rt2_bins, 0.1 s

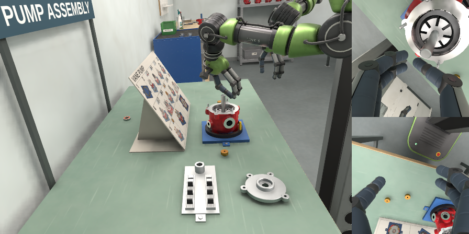R 161 -194 1000, 0 0 -100, -47 88 0, 82, tips 0 -51 145, 12 49 146, -12 49 146. L 316 53 999, -47 5 -88, 66 -64 -38, 7, tips 0 13 145, 12 -12 146, -12 -12 146. Base. Camera 328 933 1319, 20 -89 -41, -98 -18 -9

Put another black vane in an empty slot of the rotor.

0 128 128 128 128 128 128 87 128 128 128 128 128 128 128 128 128 127 143 131 126 128 124 234 128 128 128 128 128 128 128 128 128 128 128 128
